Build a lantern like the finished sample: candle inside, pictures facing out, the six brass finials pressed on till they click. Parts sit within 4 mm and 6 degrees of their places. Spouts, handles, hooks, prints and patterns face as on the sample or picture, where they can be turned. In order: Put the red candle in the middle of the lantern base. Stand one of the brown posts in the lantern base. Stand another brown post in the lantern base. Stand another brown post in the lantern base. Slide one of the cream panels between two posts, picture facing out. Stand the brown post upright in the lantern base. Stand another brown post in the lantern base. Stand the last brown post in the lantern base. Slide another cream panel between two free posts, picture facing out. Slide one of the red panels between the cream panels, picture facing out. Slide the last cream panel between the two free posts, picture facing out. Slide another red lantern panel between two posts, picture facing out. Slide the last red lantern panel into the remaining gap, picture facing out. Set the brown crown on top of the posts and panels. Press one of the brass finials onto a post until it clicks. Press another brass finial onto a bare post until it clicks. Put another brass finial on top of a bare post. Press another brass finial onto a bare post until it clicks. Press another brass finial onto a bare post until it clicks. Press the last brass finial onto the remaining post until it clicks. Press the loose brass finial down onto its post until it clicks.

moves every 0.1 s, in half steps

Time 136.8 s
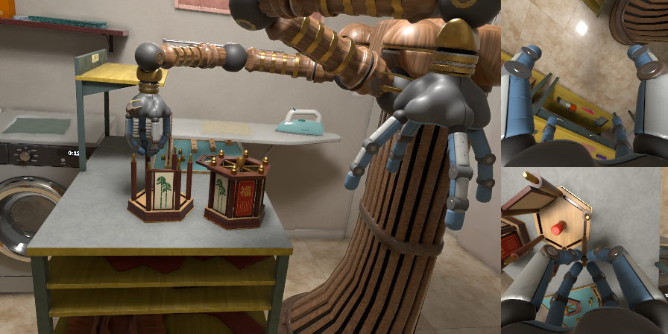C519 R428589536500600499446500584018t500481677i518500677m501518677r482500677e487519624 L572549394500600500498500600195t500610679i610500679m500390679r390500679e501481468

R503434506t500498502i503500502m499503502e501468492
R499448514r498500501e502474498
R490466539e501484512
R482478562t500499500r499500501e503490530
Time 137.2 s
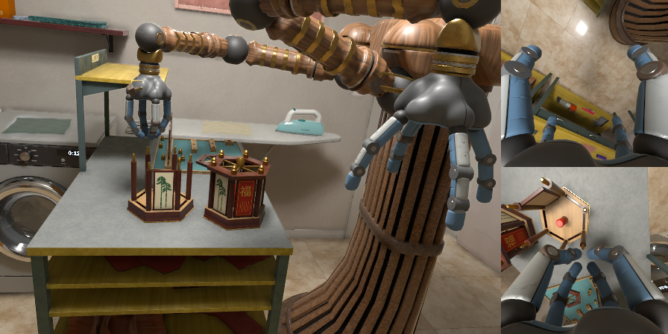C519 R427577540500600500446500584022t500479679i521500679m500521678r479500678e487512626 L573549394500600500498500600195t500610679i610500679m500390679r390500679e501481468

R476488580m500501500e505496545
R476494582
R482498562
R490500539502500500500
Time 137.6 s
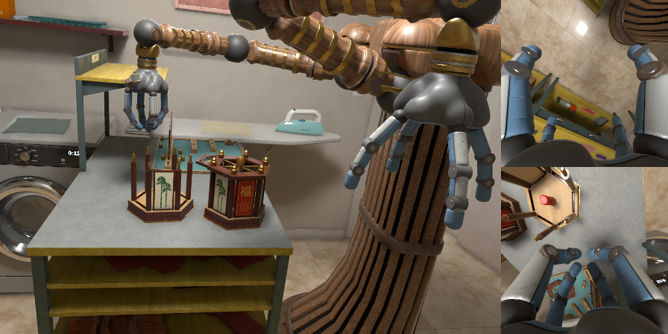C519 R422576555500600499446501584023t500478679i521500679m500521679r478500679e488512637 L572549394500600500498500600195t500610679i610500679m500390679r390500679e501481468

R496500518
hold
hold
hold
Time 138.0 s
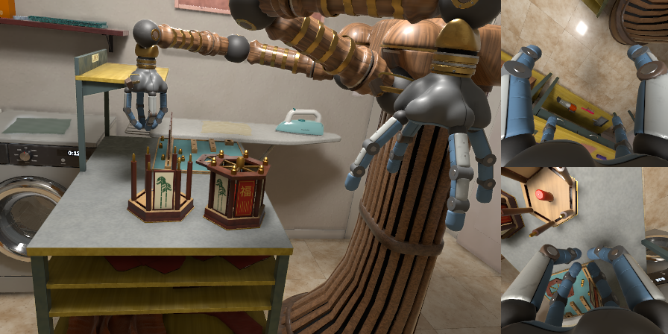C519 R421576558500600500446500584024t500478679i521500679m500521679r478500679e488512638 L572549394500600500498500600195t500610679i610500679m500390679r390500679e501481467

R518498506t500497500i504500500m500503500r497500500
R537498510t500495500i506500500m500506500r495500500
R563498516500498502500t500495500r495500500e511496547
R584498523500494502500e518494564
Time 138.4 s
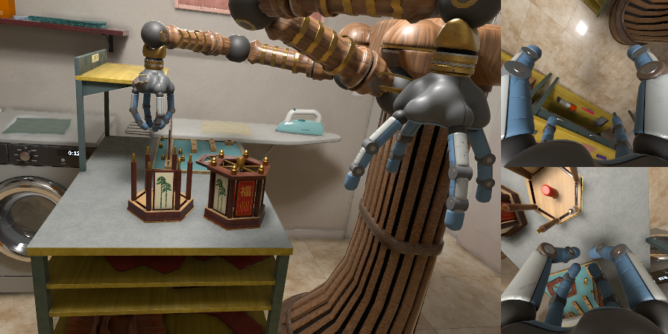C519 R426576559499600500446499584030t500475679i525500679m500525678r475500679e490511645 L572549394500600500498500600195t500610679i610500679m500390679r390500679e501481468

R595496538500486502500e523496575
R589496551500476504500e530502585
R570496559499468506500e532504582
R548498561499466506500e533504574
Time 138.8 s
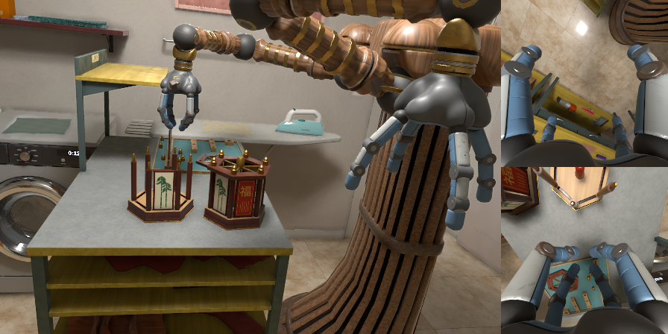C519 R446576569494600500432496573035t500473679i527500679m500527679r473500679e497510664 L573549394500600500498500600195t500610679i610500679m500390679r390500679e501481467

R528498559501464506500e530504561
R516498558501464508500e529502553
R508498555503464508500
R504496557503464508500
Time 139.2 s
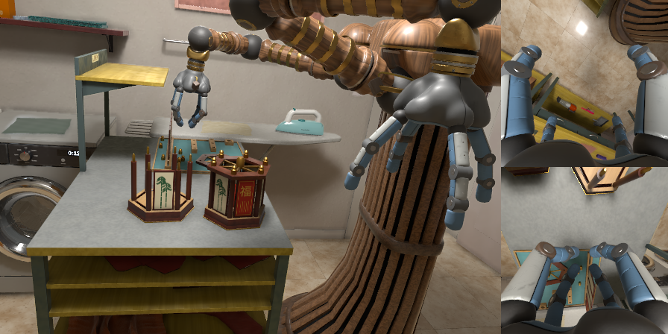C519 R450575582487599498415490551035t500473679i527500679m500527679r473500679e504510678 L572549394500600500498500600195t500610679i610500679m500390679r390500679e501481467

R499496554503466508500
R495498554505466511500
R493498554505464511500e530500539
R489498553505466511500
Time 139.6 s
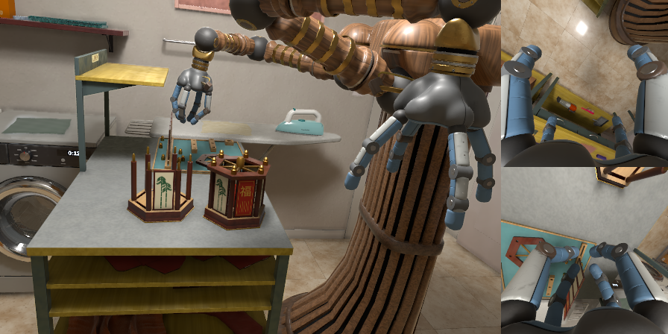C519 R448575594480598497405482526035t500473679i527500679m500527679r473500679e511511688 L572549394500600500498500600195t500610679i610500679m500390679r390500679e501481467

R489498553507466511500
R489498551507466509500
R487498549507466511500
R485500549509466511500e529498529
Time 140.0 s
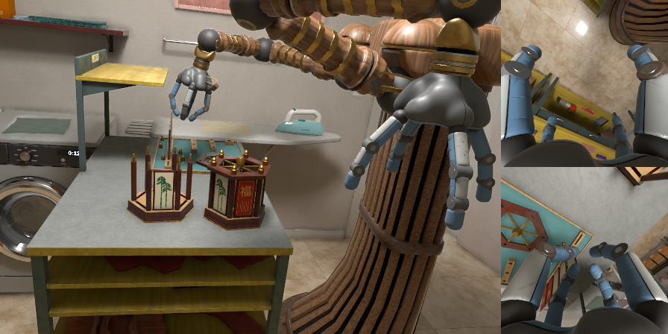C519 R445575605473596495404473498035t500473679i527500679m500527679r473500679e519512697 L572549394500600500498500600195t500610679i610500679m500390679r390500679e501481467

R485502549511466511500
R485502547509466509500
R485504545509466509500
R483504545511466511500
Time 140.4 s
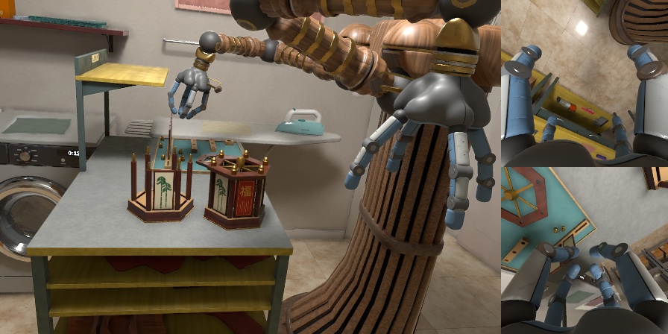C519 R441576616468594495410468471035t500473679i527500679m500527679r473500679e526513703 L572549394500600500498500600195t500610679i610500679m500390679r390500679e501482468

R482506540511466509500e520504518
R482510538513466509500e515500512
R480512536513466509500e515502512
R478514534513468509500
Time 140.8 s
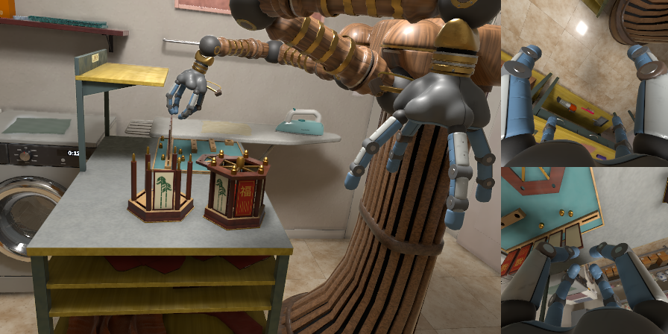C519 R436578624463593494424466445035t500473679i527500679m500527679r473500679e530513707 L572549394500600500498500600195t500610679i610500679m500390679r390500679e501482468

R475516532513468507500
R475522526514468505500
R478522518512472505500
R479522512510476503500
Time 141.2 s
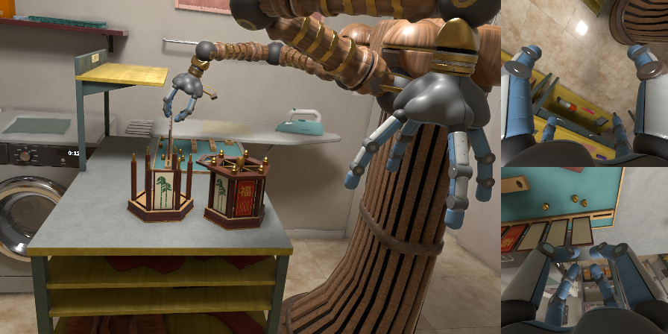C519 R430583630460591494441469425035t500473679i527500679m500527679r473500679e532516709 L572549394500600500498500600195t500610679i610500679m500390679r390500679e501481468

R487524507508484503500
R496522502e491508493
R500512500
R502502500500500500500
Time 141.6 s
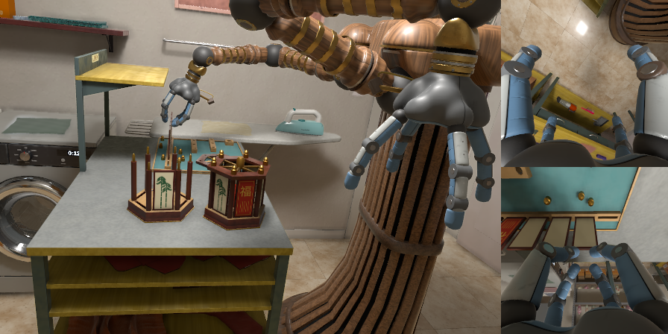C519 R427587631460591494447471420035t500473679i527500679m500527679r473500679e531517708 L572549394500600500498500600195t500610679i610500679m500390679r390500679e501481468

hold
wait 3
R502498498
hold
R502498498
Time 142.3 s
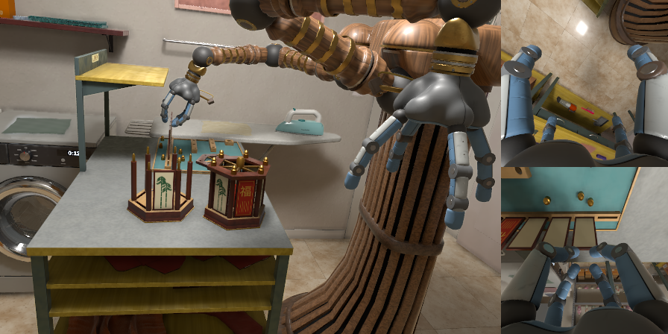C519 R427588631460591494447471420035t500473679i527500679m500527679r473500679e531517708 L572549394500600500498500600195t500610679i610500679m500390679r390500679e501481468

hold
hold
hold
R504510500
R504524498
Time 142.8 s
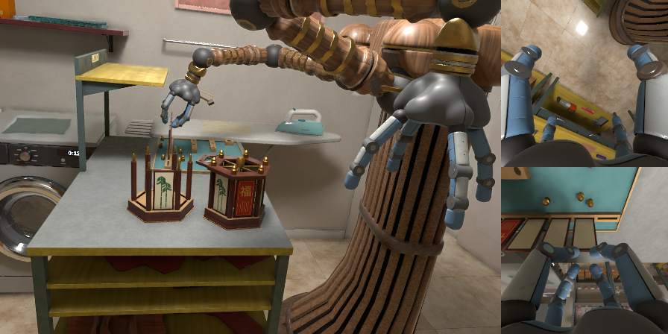C519 R427588630460591494447471420035t500473679i527500679m500527679r473500679e531518708 L572549394500600500498500600195t500610679i610500679m500390679r390500679e501481468

R504536498
R502538500500498498500
R502526500501498490500
R502512500504500484500
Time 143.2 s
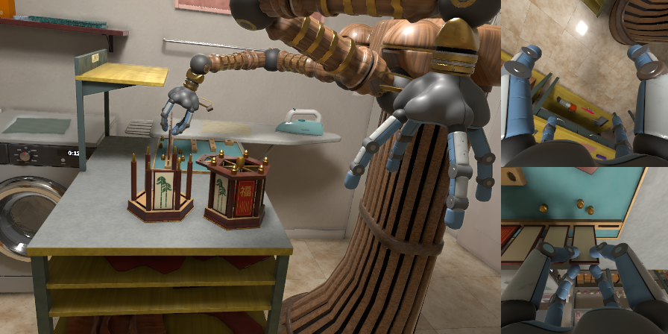C519 R428596630465593494447475419035t500473679i527500679m500527679r473500679e529522707 L572548394500600500498500600195t500610679i610500679m500390679r390500679e501481468

R502504500504500484500e472488477
R502502498502500484500
R502498500501500486500
R502498500503500488500
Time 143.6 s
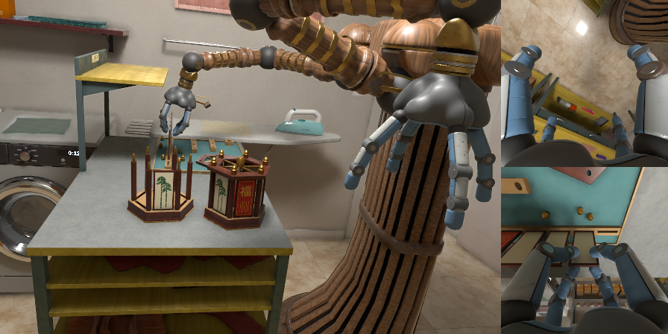C519 R428597631475597496444482419035t500473679i527500679m500527679r473500679e524520703 L572549394500600500498500600195t500610679i610500679m500390679r390500679e501481468

R504498500503500492500
hold
R502498500
hold
Rt500502500i497500500m500498500r503500500
Rt500508500i492500500m500492500r509500500
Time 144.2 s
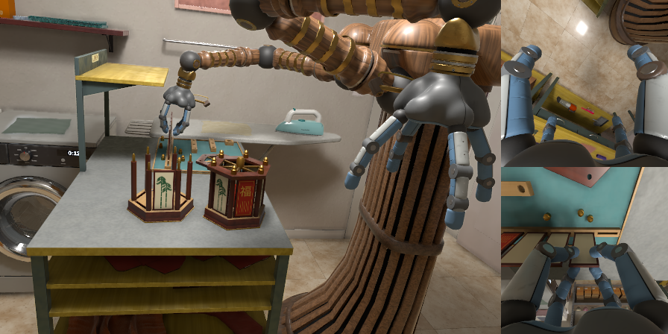C519 R428597630478597497444484419034t500473679i527500679m500527679r473500679e523519701 L572549394500600500498500600195t500610679i610500679m500390679r390500679e501481467

Rt500512500i488500500m500489500r512500500
Rt500512500i488500500m500488500r512500500
Rt500505500i494500499m500495500r506500499
Rt500500499i496500499m500494500r501500499
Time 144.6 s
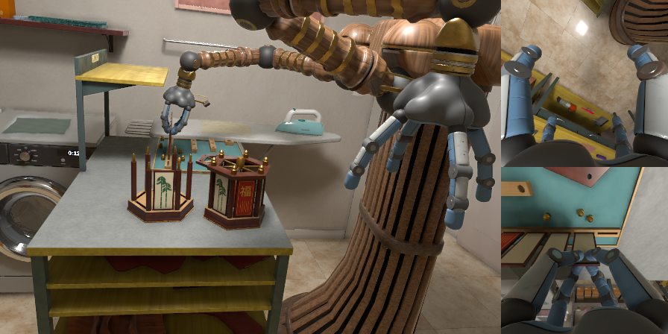C519 R428597630478597497444484419013t500484679i516500680m500517680r484501680e523519701 L572549394500600500498500600195t500610679i610500679m500390679r390500679e501481467

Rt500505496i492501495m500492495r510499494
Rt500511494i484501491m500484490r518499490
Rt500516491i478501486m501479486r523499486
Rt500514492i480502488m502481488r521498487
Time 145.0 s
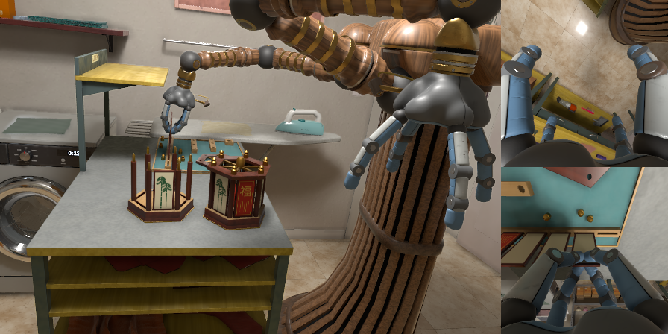C519 R428597630478597497444484419008t500486678i513498678m498514678r486502678e523519701 L572549394500600500498500600195t500610679i610500679m500390679r390500679e501481467

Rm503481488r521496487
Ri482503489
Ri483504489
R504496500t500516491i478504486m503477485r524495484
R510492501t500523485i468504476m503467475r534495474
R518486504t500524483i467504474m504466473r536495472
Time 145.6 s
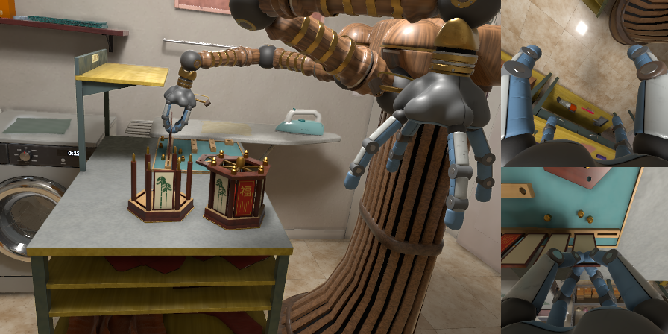C519 R429596631478597497444485419005t500488677i510498677m497513677r487503677e523519702 L572549394500600500498500600195t500610679i610500679m500390679r390500679e501481467

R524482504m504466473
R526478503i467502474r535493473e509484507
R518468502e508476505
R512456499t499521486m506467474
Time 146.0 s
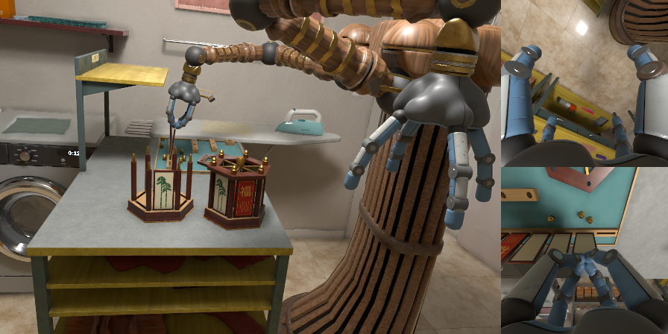C519 R433592631478597497444484419001t500490675i511498677m499511676r490501677e526515704 L572549394500600500498500600195t500610679i610500679m500390679r390500679e501482467

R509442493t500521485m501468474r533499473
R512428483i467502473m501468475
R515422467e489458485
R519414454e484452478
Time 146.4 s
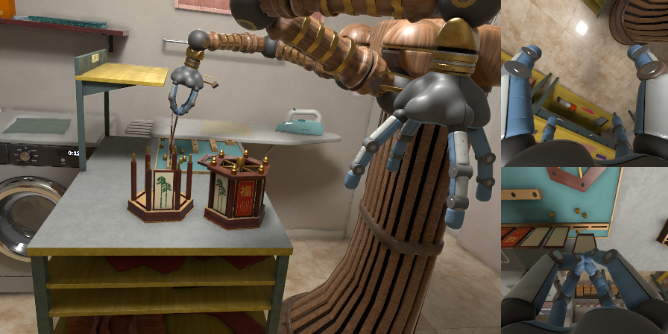C519 R436575626477597497444484419001t500490676i511498677m499511676r490501676e526507703 L572548394500600500498500600195t500610679i610500679m500390679r390500679e501481468

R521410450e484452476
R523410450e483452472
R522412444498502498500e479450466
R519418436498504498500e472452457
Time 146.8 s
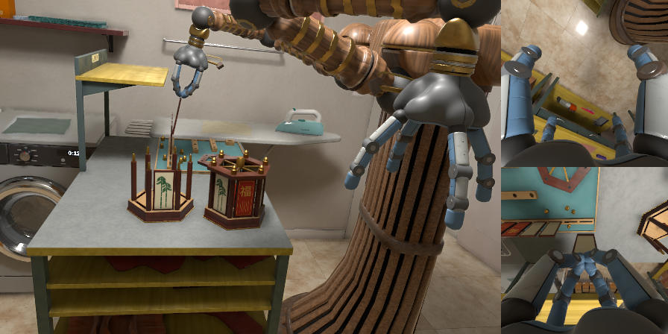C519 R440557615478597496443484419001t500490676i511498677m499511676r490501676e523496697 L572549394500600500498500600195t500610679i610500679m500390679r390500679e501481468

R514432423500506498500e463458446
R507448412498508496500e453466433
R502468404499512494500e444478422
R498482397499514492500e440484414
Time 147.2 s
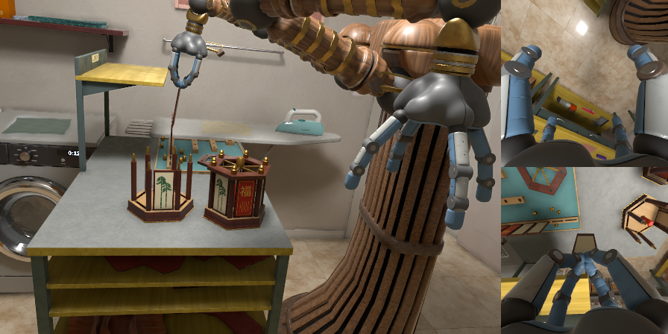C519 R441545593482598498436486424001t500490676i511498677m499511676r490501676e514487683 L572549394500600500498500600195t500610679i610500679m500390679r390500679e501481468

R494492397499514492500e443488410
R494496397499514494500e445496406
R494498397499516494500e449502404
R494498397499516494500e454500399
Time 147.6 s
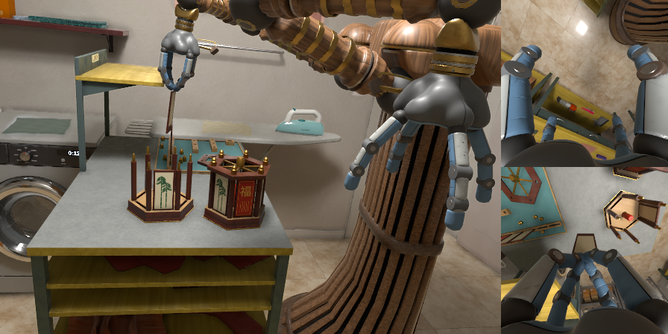C519 R440545572487599499428490432001t500490676i511498677m499511676r490501676e502485663 L572549394500600500498500600195t500610679i610500679m500390679r390500679e501481468

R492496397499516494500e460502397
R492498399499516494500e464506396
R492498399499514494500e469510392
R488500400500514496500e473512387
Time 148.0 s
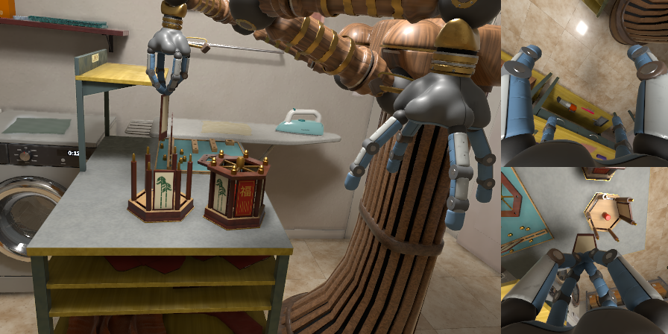C519 R438545548493600500419494441001t500490676i511498677m499511676r490501676e495485639 L572549394500600500498500600195t500610679i610500679m500390679r390500679e501481468

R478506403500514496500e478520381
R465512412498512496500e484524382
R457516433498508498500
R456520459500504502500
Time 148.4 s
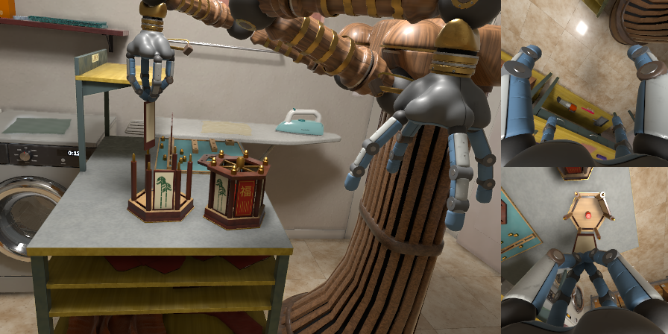C519 R429548527498600501414499449001t500490676i511498677m499511676r490501676e491489614 L572549394500600500498500600195t500610679i610500679m500390679r390500679e501481468

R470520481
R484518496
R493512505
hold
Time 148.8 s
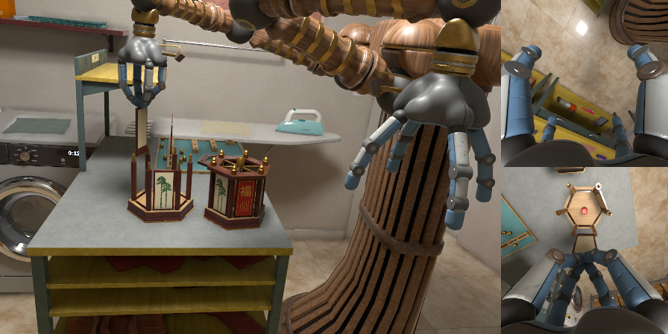C519 R425552526497600501414498449001t500490676i511498677m499511676r490501676e491493608 L572549394500600500498500600195t500610679i610500679m500390679r390500679e501481468

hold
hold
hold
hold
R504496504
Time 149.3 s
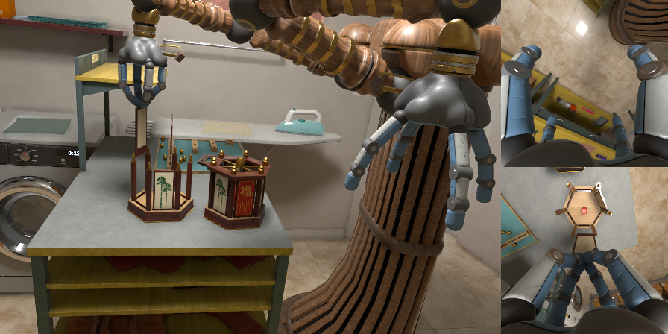C519 R425552525496600501414497449001t500490676i511498677m499511676r490501676e491493609 L572549394500600500498500600195t500610679i610500679m500390679r390500679e501481468

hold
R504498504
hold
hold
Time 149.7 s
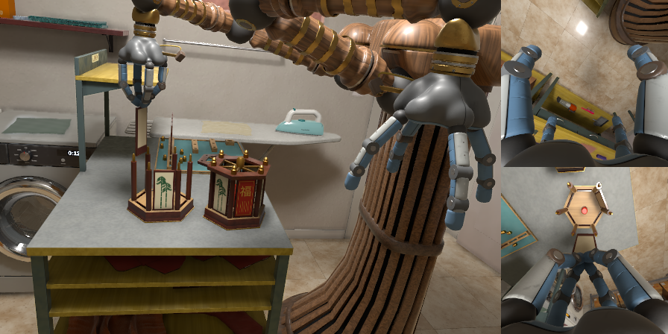C519 R425551526496600501414497449001t500490676i511498677m499511676r490501676e491493609 L572549394500600500498500600195t500610679i610500679m500390679r390500679e501481468

R506504503504500502500
R510512501505502507500
R510526501505502509500
R508542503505500507500e497512494
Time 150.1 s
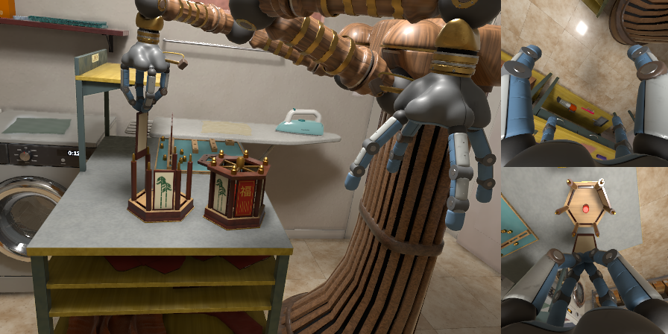C519 R426556526492600505414495450001t500490676i511498677m499511676r490501676e491493610 L573549394500600500498500600195t500610679i610500679m500390679r390500679e501481468

R506560503504500504500
R504568500
R502574502
R504574502e492538497
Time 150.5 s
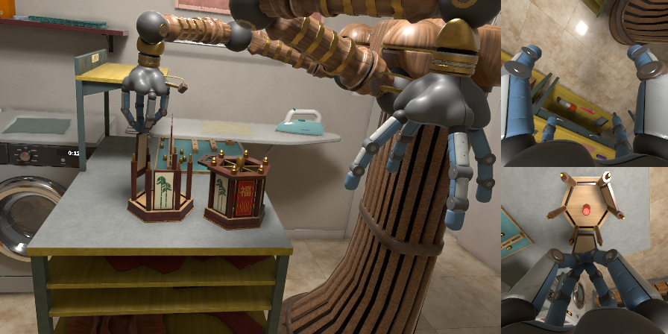C519 R427572526491599506414495450001t500490676i511498677m499511676r490501676e489500611 L572549394500600500498500600195t500610679i610500679m500390679r390500679e501481468

R504570502
R504562502
R504548502
R502530502
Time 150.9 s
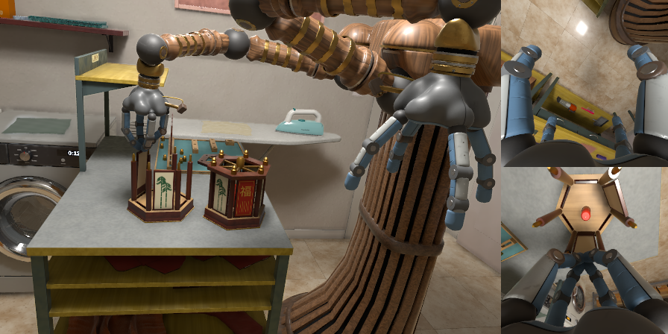C519 R427584526490599506414495450001t500490676i511498677m499511676r490501676e488507611 L572549394500600500498500600195t500610679i610500679m500390679r390500679e501481468

R504512504
R504502504
Rr533499474
hold
hold
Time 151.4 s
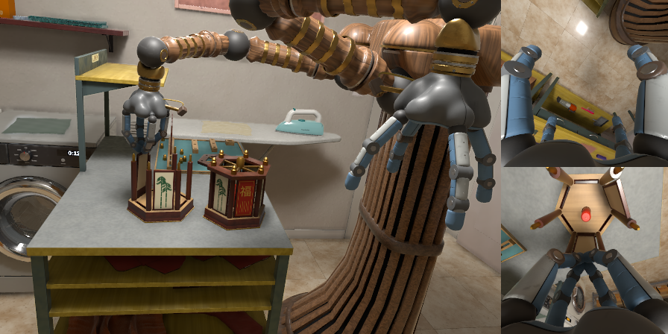C519 R427586526490599506414495450002t500490676i510498677m499511676r490501676e487508612 L572549394500600500498500600195t500610679i610500679m500390679r390500679e501481468

R500502502500500502500
R498508502500498504500
R498512502500498504500
R498518502500500504500
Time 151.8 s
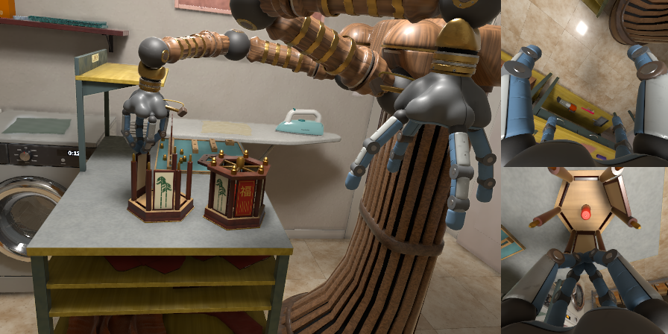C519 R426587526488599506414492449001t500490676i510498676m499511676r490501676e487508612 L573549394500600500498500600195t500610679i610500679m500390679r390500679e501481468

R498526502i467502474e500510496
R500528502
R502538502
R502546502
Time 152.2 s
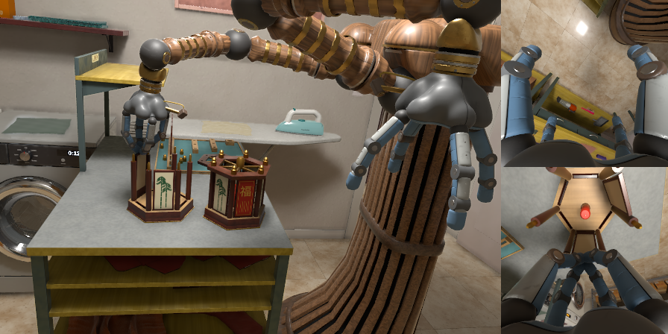C519 R426587526486599506414491449001t500490676i510498676m498511676r490501676e487508612 L573549394499600500498500600195t500610679i610500679m500390679r390500679e501481468

R500554504
R500558504
hold
Rt500501499i492502496m502494497r508498496
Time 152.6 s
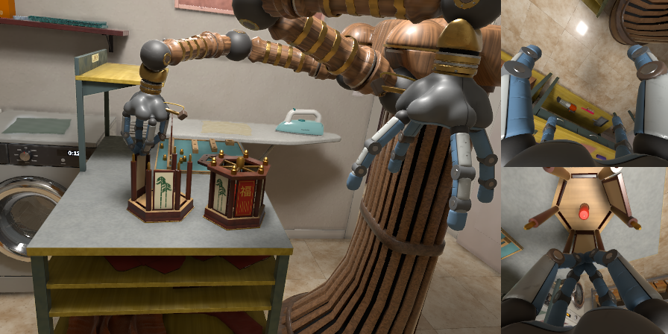C519 R426588525486599506414490449001t500491675i510498676m498511676r489502676e487509611 L573549394499600500498500600195t500610679i610500679m500390679r390500679e500482468

Rt500511493i479502486m502480487r521498486
R501556506t500516489i471501479m502472481r529498480
Rt500518489i472502480m502471480r529497479
Ri472503480r530497479
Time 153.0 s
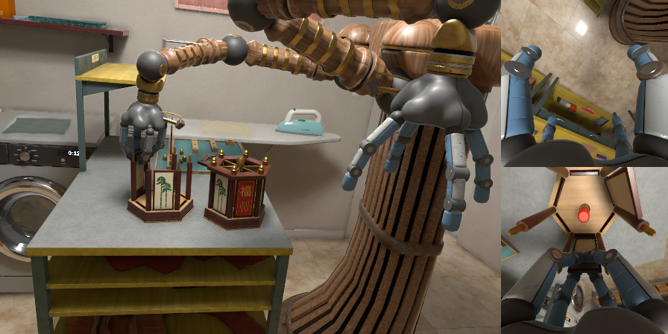C519 R425595526487599506414492449005t500488676i510497676m498513677r488503677e487512611 L571549394500600500498500600195t500610679i610500679m500390679r390500679e501482468

R510494505t500519488i471503479m502470479r531497478
R508490505t500519487i470502478m502470478r532496477
R504488502t500520486i469502476m502469477r532496476
R502490502t500521485i468503475m502468475r533496474
